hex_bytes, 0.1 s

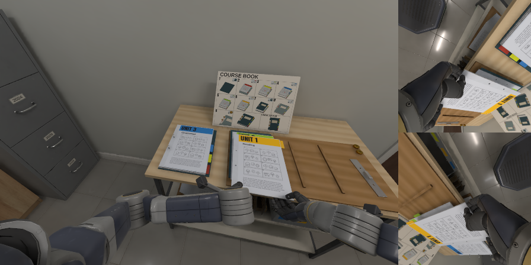R 290 509 278, -16 27 95, 5 96 -26, 0, tips 22 67 104, 21 76 127, 3 75 128, -12 78 122, -28 80 109. L 151 509 306, 50 27 83, 14 -96 23, 0, tips 22 -67 104, 21 -76 126, 5 -76 127, -13 -77 122, -28 -80 109. Base. Camera 595, 0 66 75, 100 0 0

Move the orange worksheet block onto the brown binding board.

7FA7FE802800800800FF28008008008008008008008008008008008008008008008027FE7FB7FF7F37E9FFF8008008008008008008008008008008008008008008008007EB800
